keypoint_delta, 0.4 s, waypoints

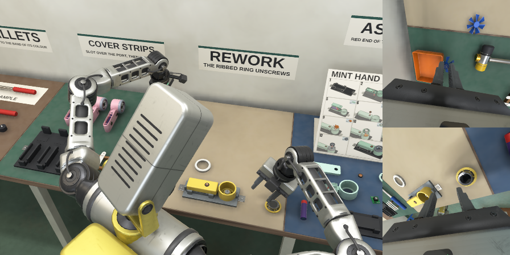R 183 936 695, -35 92 16, 73 38 -57, 50. L -139 915 1121, 4 99 14, -37 15 -92, 13. Base. Camera 1004, -3 69 73, 100 4 0

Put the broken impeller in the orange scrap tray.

R495492507551539434588496502 L460512570504499512495498505 B500500500
